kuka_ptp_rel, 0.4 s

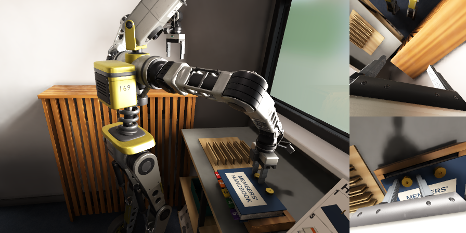R joints 46 99 -81 105 87 -55 -137, 265 -509 88, 0 0 -100, -58 -81 0, 45. L joints 140 37 -108 101 -50 97 -121, 374 150 468, 0 0 -100, 0 100 0, 110. Torso joints 470. Base. Camera -398 -761 590, 60 70 -39, 76 -64 4

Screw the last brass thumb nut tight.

R: PTP_REL {A1 -1.13, A2 0.12, A3 0.86, A4 -0.01, A5 0.31, A6 0.42, A7 -26.26}
R: GRIP(0.0)
